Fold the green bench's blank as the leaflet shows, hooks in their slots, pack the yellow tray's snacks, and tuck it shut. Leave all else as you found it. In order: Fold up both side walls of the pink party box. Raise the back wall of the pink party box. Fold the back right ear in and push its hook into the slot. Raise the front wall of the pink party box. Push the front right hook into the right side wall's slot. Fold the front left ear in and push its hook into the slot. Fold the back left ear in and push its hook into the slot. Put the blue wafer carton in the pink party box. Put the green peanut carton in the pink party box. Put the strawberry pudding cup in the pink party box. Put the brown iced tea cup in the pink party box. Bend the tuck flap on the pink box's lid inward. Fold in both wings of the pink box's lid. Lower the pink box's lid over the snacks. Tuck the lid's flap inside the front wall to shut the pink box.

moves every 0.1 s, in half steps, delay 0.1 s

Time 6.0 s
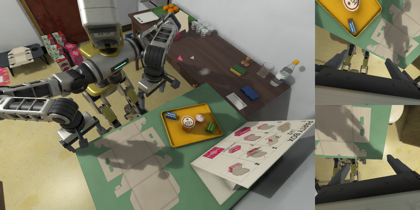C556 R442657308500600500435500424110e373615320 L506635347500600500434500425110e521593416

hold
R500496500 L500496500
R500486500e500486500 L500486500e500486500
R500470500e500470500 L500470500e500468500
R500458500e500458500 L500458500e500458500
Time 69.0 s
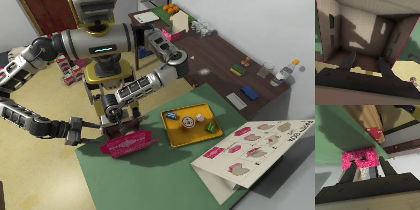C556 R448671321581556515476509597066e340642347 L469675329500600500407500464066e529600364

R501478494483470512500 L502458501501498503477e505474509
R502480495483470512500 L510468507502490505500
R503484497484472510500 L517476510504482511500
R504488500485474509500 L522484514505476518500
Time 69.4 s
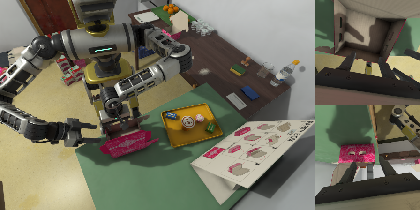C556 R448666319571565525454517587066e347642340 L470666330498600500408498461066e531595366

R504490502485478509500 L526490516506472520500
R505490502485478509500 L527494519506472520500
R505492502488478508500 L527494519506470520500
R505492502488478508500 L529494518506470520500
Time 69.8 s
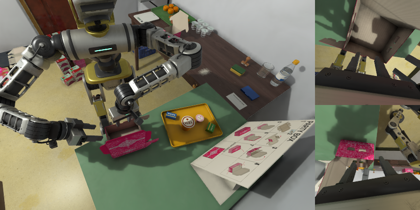C556 R449663320562573530437523574066e353641335 L475663333484599503418488443043e542597373

R506492505485478509500 L529494518506470520500
R508494506485478509500 L526494516506470520500
R509494504488480508500 L523494517508470521500
R511494505488480508500 L523496517505470522500
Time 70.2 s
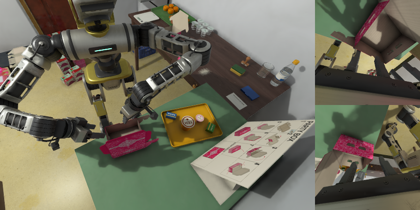C556 R451662321552580531424525560066e359640330 L481662337468595501437479426043e553600383

R512496508488480508500 L520498518505470522500e536512551
R516498509485476509500 L516500518507474519500
R520498509482472510500 L512500517505474518500
R527498512482472511500 L511502518505474518500
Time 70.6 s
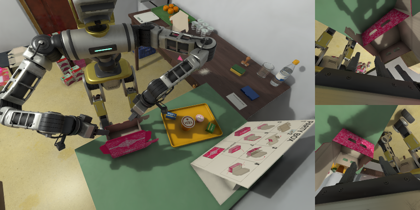C556 R453661322541586531414526544066e366638326 L485661341453588497458475413043e561603394

R530502516482472511500 L511502518506472520500
R532504517482470511500 L511504518506470520500
R533502515482470511500 L509504519506470520500
R533502515482472510500e555478485 L508504521506472520500
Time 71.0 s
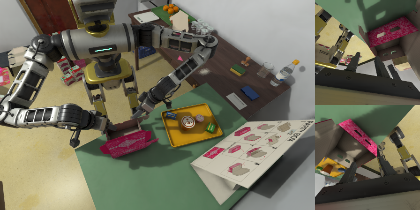C556 R460661325527593526405522520066e378636322 L488662345442581489482474405043e567608405

R533504515482472510500 L508504521506472520500
R531504514484474510500 L509504519505470522500
R531504514484474510500 L508506517505470522500
R527506512485476509500e542476495 L507508514506470520500
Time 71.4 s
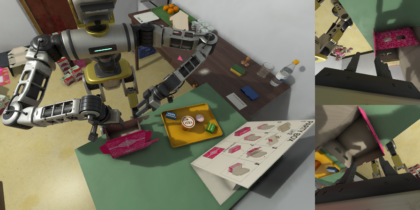C556 R467662328515597518401516497066e390631319 L490663350434572478508478403043e570612418

R524510509486478507500e537466495 L503510512506470520500
R521512507489482506500e534476498 L501512512506470520500
R520514509489484506500 L500514511506470520500
R518516508489484506500 L499516508506470520500
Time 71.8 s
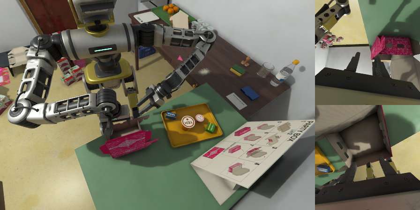C556 R472664331506599509403508479066e399626318 L491665352430562465533485407043e571615428

R517520506490484507500 L499518506506470520500
R515530505491484505500 L499520506504474520500
R513544506494488504500 L501522503503478517500
R509564504497494503500 L501526498504484511500
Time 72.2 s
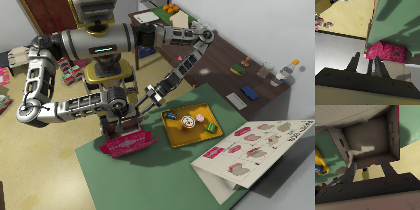C556 R476668332501600502406502466066e406626319 L490669354430553452554496416043e571617435

R506574501497498501514 L502526495
R504562502 L503520493500498500500
R501540503 L502512495
R500528500 L502506496
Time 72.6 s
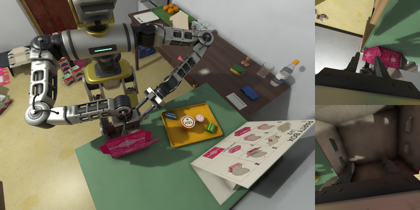C556 R478683333499600500407499464080e407633321 L491674353431550448561500420043e571619434

R498522499 L502504496
R500514500 L502502496
hold
hold
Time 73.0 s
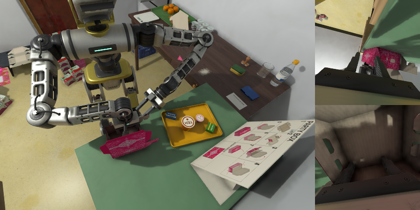C556 R478686333500600500407500464080e407634321 L491675353431550447561500420043e571619433

hold
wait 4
L508502477501498503500
L514504460501496503500
L509506456500492500500e501488459
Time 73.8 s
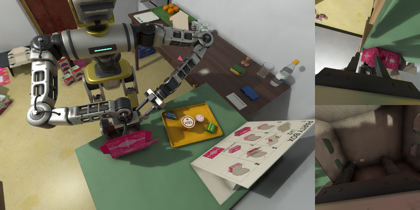C556 R478686333500600500407500464080e407634321 L492675351431550447561500421043e571620432

L499508458500488500500e500472443
L487508466499490502500e497452424
Re499506502 L494510475500492500500e489432423
L507506485501494498500e489444451
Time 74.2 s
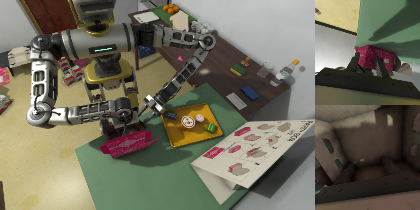C556 R478686333500600500407500464080e407634321 L491676342434549443566501425043e570615420

L507504494501496498500e496480485
Le499498497
hold
L500500500
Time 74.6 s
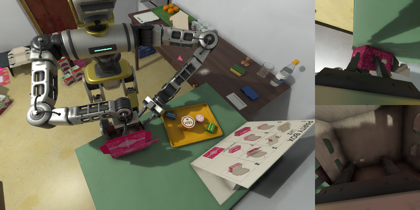C556 R478686333500600500407500464080e407635321 L492677340437550440569500427043e569608414

hold
hold
L492504494501506503500
L494508489500510500500
L505510489501512498500
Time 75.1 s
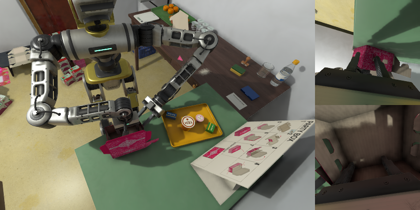C556 R478686333500600500407500464080e407635321 L491677340435549442567501426043e570611415

L500504489500516500500
L494500493500512500500
L492496494500506500500
L491496496
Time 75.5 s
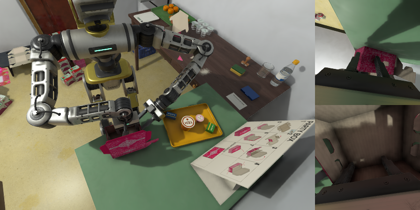C556 R478686333500600500407500464080e407635321 L491678338431550448560500420044e570623419

L489496495
L491496496
hold
hold
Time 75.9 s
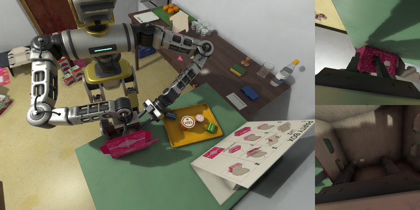C556 R478686333500600500407500464080e407635321 L489678338430551449559501420044e569623418

L500500500
L506502501
L515502505
L522498510499502502500
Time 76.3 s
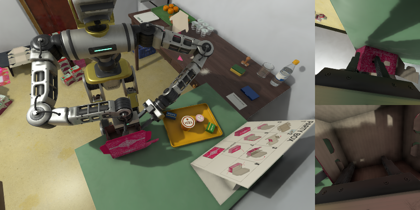C556 R478686333500600500407500464080e407635321 L490678338430550449559500419043e570623418

L524494511
L522492510500502500500
L513496506
L505500502
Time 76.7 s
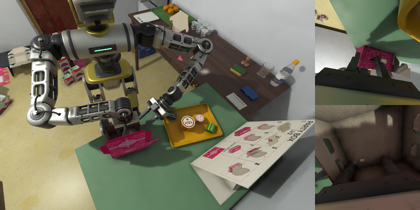C556 R478686333500600500407500464080e407635321 L495677341429550450558500418043e570624425

hold
hold
L512492497500502500500
L526480490500506500500
L539470472500514500500
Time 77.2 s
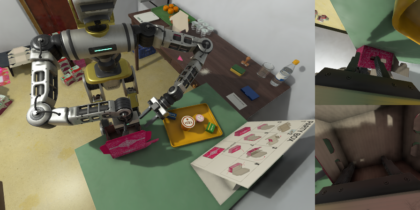C556 R478686333500600500407500464080e407635321 L496676341429550450557500418043e570624426

L545462450500522500500
R498514499502500501500 L545458430500526500500
L545460421500528500500
L536474415500530500500
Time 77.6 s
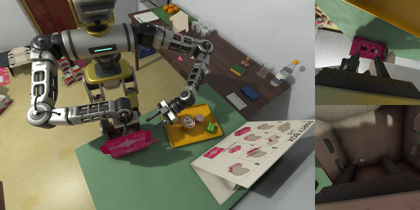C556 R478686333500600500407500464080e407635321 L504669333424550459547500412043e569625419

L528490409500530500500
L524498414500526500500
L521502426501522498500
L509514447501518498500
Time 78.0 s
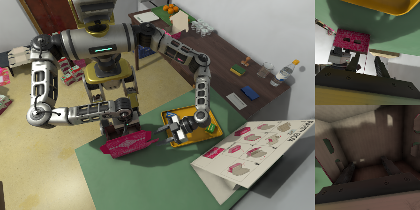C556 R478686333500600500407500464080e407635321 L512664312415549479524500403043e561627395

L497532468501514498500
L491548487501512498500
L485552500500510500500
L480540515500506500500
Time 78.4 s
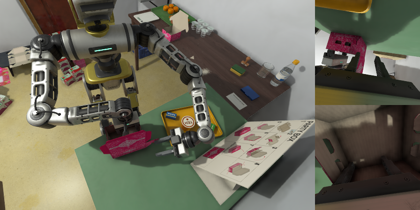C556 R478686333500600500407500464080e407635321 L512669305414550490511500401043e550630380

L478524529501504498500
L477514536501506498500
L472512533500512500500
L473510525500514500500
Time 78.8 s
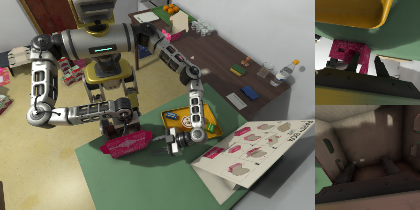C556 R478686333500600500407500464080e407635321 L507675310414550495506500400043e551633383

L477510516502510501500
L485508509502506501500
hold
hold
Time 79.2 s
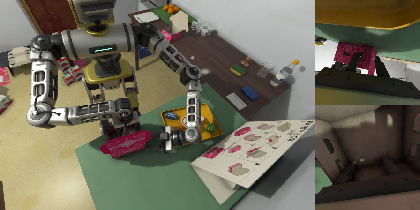C556 R478686333500600500407500464080e407635321 L502677314413550501499500400043e551635384

L497506503500496500500
L493508506500492500500
L491506505500486500500
L491504500500484500500
